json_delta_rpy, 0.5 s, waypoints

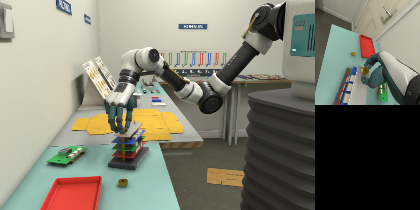R 499 -284 932, 0 0 -100, 77 63 0, 33, tips 15 23 124, 23 71 126, 6 70 125, -10 42 58, -22 41 52. Base. Camera 757 500 1190, -42 -88 -22, -90 43 0

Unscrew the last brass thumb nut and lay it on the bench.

{"arm": {"position": {"x": 0.7, "y": 1.6, "z": -0.6}, "rotation": {"roll": 0.0, "pitch": -0.2, "yaw": -60.0}, "grip": 0.38, "thumb": {"thumb_x": 0.0, "thumb_y": -1.8, "thumb_z": 0.4}, "index": {"index_x": 0.1, "index_y": 0.8, "index_z": 0.0}, "middle": {"middle_x": 0.0, "middle_y": 2.7, "middle_z": 0.0}, "ring": {"ring_x": 0.0, "ring_y": -0.6, "ring_z": 6.2}, "little": {"little_x": 0.3, "little_y": -1.1, "little_z": 5.5}}, "base": {"forward": -0.1, "left": -0.2, "turn_left": 0.0}}
